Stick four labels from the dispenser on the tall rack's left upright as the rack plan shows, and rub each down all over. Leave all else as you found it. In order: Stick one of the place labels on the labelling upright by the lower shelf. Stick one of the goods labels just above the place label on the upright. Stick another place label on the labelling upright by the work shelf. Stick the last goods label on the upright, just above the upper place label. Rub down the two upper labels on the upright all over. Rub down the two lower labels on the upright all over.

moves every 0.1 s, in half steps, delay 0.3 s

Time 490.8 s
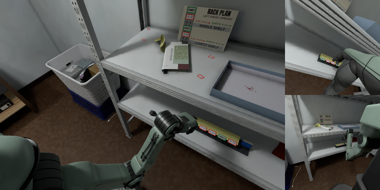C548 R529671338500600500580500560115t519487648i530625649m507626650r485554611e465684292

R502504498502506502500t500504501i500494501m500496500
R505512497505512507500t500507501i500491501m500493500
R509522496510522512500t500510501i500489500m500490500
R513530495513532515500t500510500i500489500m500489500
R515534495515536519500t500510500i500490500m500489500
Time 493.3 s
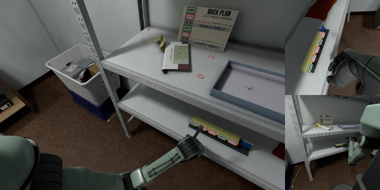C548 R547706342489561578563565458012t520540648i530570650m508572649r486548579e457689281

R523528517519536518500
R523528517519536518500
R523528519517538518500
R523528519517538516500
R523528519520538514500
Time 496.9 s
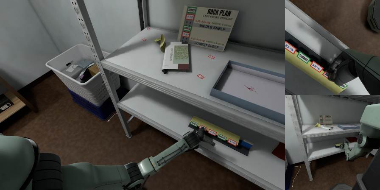C548 R572725364556526578485597479000t520546649i531563651m508563650r487548580e465684290

R497492495r500500496
R495490493m500497499r500500497
R490490488r500500497
R487488483r500501497
R483488474r500501497
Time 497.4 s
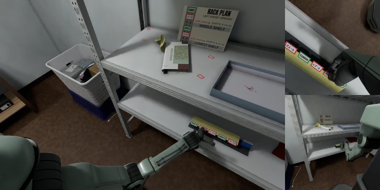C548 R572724364556526578485597479000t520547648i530563649m508563649r487548575e464685289

R479490471
R487494483t500506499r500501497
R495498495
hold
Rm499496498r500501498
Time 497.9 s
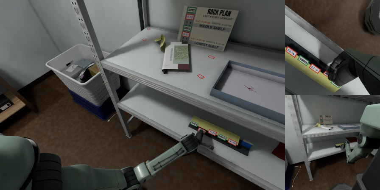C548 R567721358556526578485596479000t520547648i530563649m508563650r487550571e460687286

R498500502502500498500
R480500506507498495500
R458500514513496495500
R430500523520492492500
R412498531525490487500
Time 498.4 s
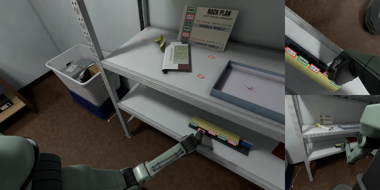C548 R566721358556524579486597480000t520547648i530563649m508563650r487551567e459688285

R404500532527488485500
R403500534529486486500
R403500534529488487500
R405498536529490487500
R405500538527492487500
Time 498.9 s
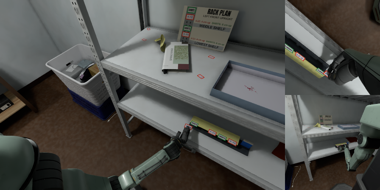C548 R545720366551502586497600500000t520547648i530563649m508562650r487551567e441694278

R406502540523494486500
R406502542521496488500
R405504544520498490500
R405506544518498489500
R407504545516498491500
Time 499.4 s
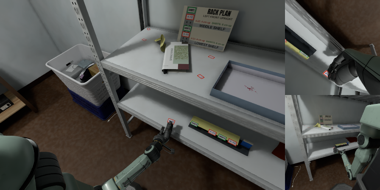C548 R519719376543475587508597524000t520547648i530563649m508562650r487551567e422697268

R414504542516498493500
R421504537514498493500
R426504534512498492500
R430500535509498494500
R432500535509498494500
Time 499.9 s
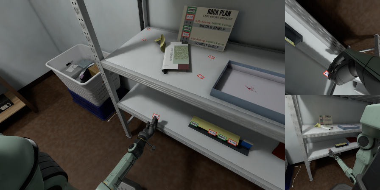C548 R494719388541458581515591539000t520547648i530563649m508562650r487551567e417697261

R432498535511498494500
R423498540511498494500
R414498544512500492500
R409498545514500493500
R407498545513500495500
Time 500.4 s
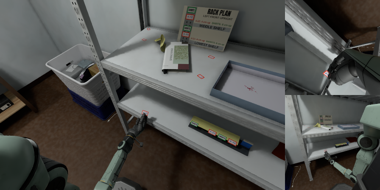C548 R475719397537447576521585549000t520547648i530563649m508562650r487551567e419697262

R407494545511502496500
R407490547509504496500i500498500r500501500
R407486547505506495500
R407484547505508497500
R409482545502508498500
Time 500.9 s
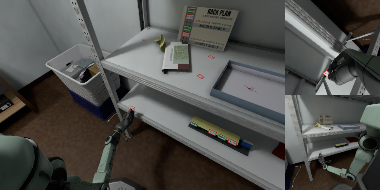C548 R450718409536437569526578557000t520547648i530563649m508562650r487551567e421697274

R409480547500508500500
R411480549496508501500
R412478554493508503500
R417478559493508503500
R423476560491508502500
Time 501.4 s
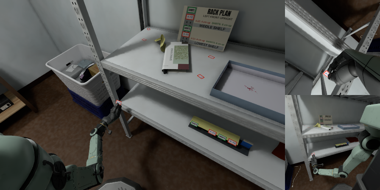C548 R424713422540435564533576557000t520547648i531563650m508562650r487552567e413693293

R439478551491506504500
R460482539493504505500
R482490521
hold
R500502498500500500500
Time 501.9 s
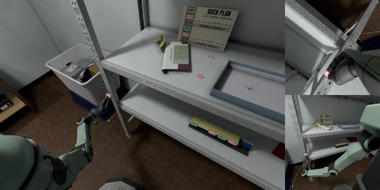C548 R404708436546440566534580549000t520547648i531563650m508562650r487552567e398682315

hold
R500500500
hold
R500508500e500508500
R500522500e500522500
R500536500e500536500
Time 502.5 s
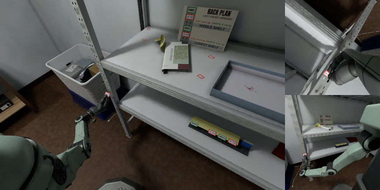C548 R403707438547441566534581548000t520547648i531563650m508562650r487552567e396679319

R500546500e500540502
R500550500e497538505
R500548500e497536505
R500542500e500538502
R500536500e500542498
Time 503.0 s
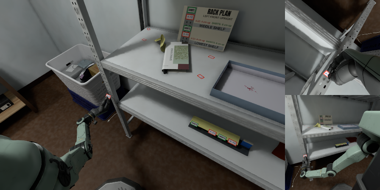C548 R403715438547441566534581548000t520547648i531563650m508562650r487552567e395686319

R500538500e500540498
R500540500e500540500
R500538502e500540500
R500536500e500542498
R500530500e504544493
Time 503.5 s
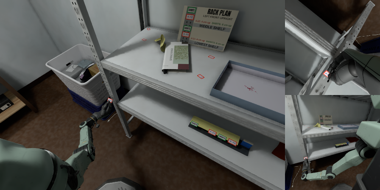C548 R403727438547441566534581548000t520547648i531563650m508562650r487552567e395696320

R500518500e504536491
Rt501506498i499496499m500497499
hold
hold
hold
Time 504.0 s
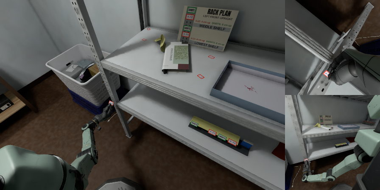C548 R403735438547441566534581548000t520547648i531563650m508562650r487552567e396707319

R496490509
R494480519500498500500
R498484520
R507492516
R509496514498500502500
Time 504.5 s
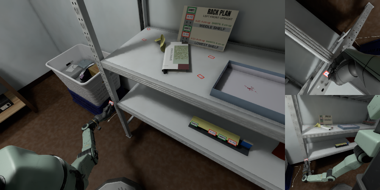C548 R403734439547441566534581548000t520547648i530563650m508562650r487552567e395707319

R509498514495500503500
R508498512495500503500
R507498507493500505500
R504496503486500509500
R502494500479500514500
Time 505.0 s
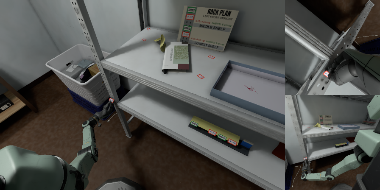C548 R404732443547443567533582547000t520547648i530563650m508562650r487552567e396706322

R500492500476500518500
R500492500476500518500
R500494502486500509500
R502498502495500503500
hold
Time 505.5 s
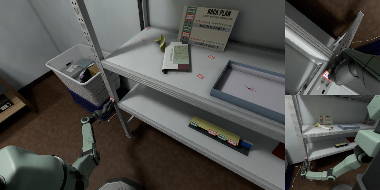C548 R405732444552459574524591534000t520547648i530563650m508563650r487552567e398709318

hold
R502498502493500505500
R502498502484500511500t500505498i500498499m500497498
R502496500483500513500t500502499i500499499m500499499
R502496500485500511500t500499500i500499500m500500499
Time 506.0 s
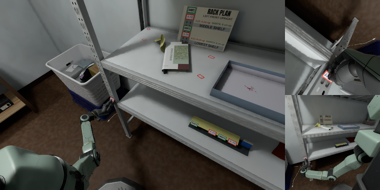C548 R405731445554466577520594528000t520547648i530563650m508563650r487552567e398709318

R504500503486500509500i499500500m499500500
R503502505484500507500t500499500i499500500
R503502505482500498500t500499500i499501500m500501500
R502502502484502491500t500499500i500503500m500503500r500499503
R502502500489502492500i501506500r500498504
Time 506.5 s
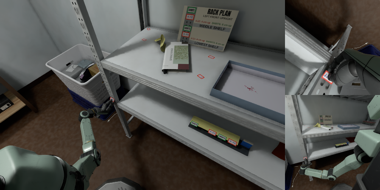C548 R405732445556482581510598514001t520545648i531565651m508565651r487552567e399709318

Rt500501500i501506500
Ri501505500r500499502
hold
Ri500503500m501501499
R500500502
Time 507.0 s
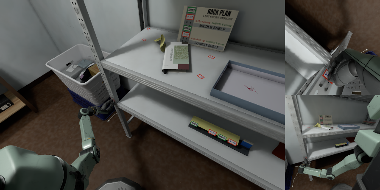C548 R405732445556490582514599503004t520544648i530567650m508567651r487550571e398707321

Ri500502501m500501500
Ri500501501
Rt500501500i500501500m500499500r500498508
Rt500505498i500499499m500496498r500499506
Rt500507498i500497499m500496498r500501500
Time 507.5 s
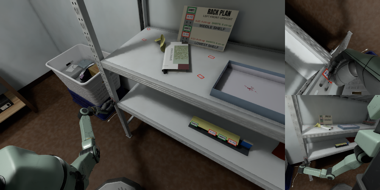C548 R405732446556490582514599503004t520545648i530570650m508568650r487550572e398707322

R500498500497500495500r500500496
R500498500494500491500r500500497
R500498500494500491500r500501497
R500498500494500491500t500493502i500500501m500503501r500499506
R500500500495500493500r500499506
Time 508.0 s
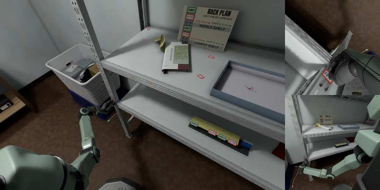C548 R405732446556490582515599502000t520551647i530568649m508565648r487550574e398706322

Rr500499506
hold
Ri501501500
hold
hold
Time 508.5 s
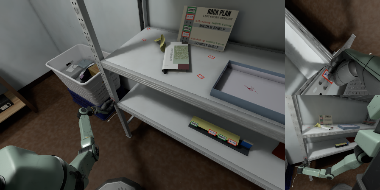C548 R405732446555490583522598498002t520545648i530566650m508568649r487548579e397705323

Ri500502501
R500500500502500502500
R500500500505500507500
R502502500508500512500
R502504500509500514500
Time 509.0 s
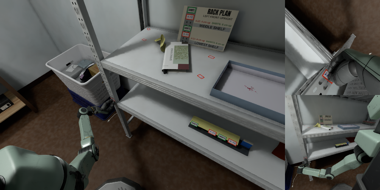C548 R405732446555490583522598498003t520545648i531567649m508568649r487548579e397705323

R502504500505500513500
R502500500496500511500
R502496502490500510500
R501494504488500510500
R502494502488500508500
